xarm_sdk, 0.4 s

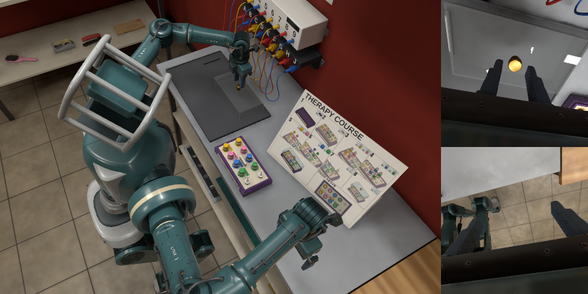R 321 -452 1048, 0 0 -100, 0 -100 0, 110. L 556 272 908, 0 0 -100, 2 -100 0, 37. Base. Camera 20 -622 1937, 25 50 -83, 89 -45 0
right.set_servo_cartesian([320.6, -452.5, 1048.3, -180.0, 0.0, 0.0])
right.set_gripper_position(850)
left.set_servo_cartesian([555.6, 272.0, 908.1, 180.0, 0.1, 1.3])
left.set_gripper_position(286)
base.move(0.0, 0.0, 0.0)

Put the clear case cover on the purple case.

right.set_servo_cartesian([320.7, -452.5, 1048.2, -180.0, 0.0, 0.0])
left.set_servo_cartesian([555.6, 270.1, 880.1, 180.0, 0.1, 1.3])
left.set_gripper_position(124)
base.move(0.0, 0.1, 0.0)
